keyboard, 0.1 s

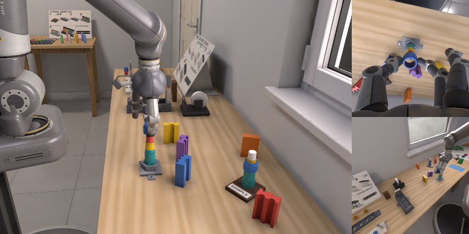R -71 397 815, 0 100 0, -26 0 96, 35, tips 0 -31 175, 30 95 176, 0 27 178, -30 95 176. Base. Camera 557, 1 41 91, 100 -2 0

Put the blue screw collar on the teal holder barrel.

> a1 f8 x15
